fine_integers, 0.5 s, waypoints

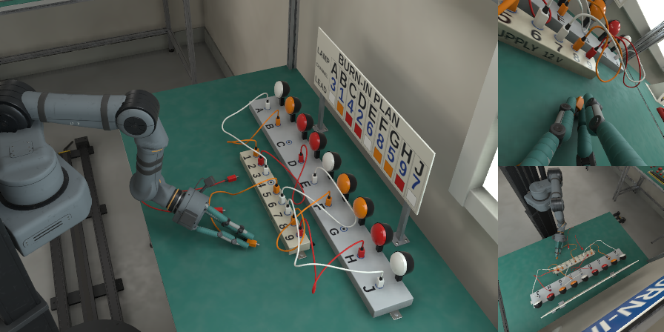R 437 -291 821, 42 -81 -41, 19 -36 91, 17. Base. Camera -202 -961 1945, 51 52 -68, 71 -71 -2
43704,-29101,82062,19504,4776,3086,1674,0,0,0

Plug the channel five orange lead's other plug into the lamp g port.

44137,-29690,89984,15629,9834,1322,787,4,17,0
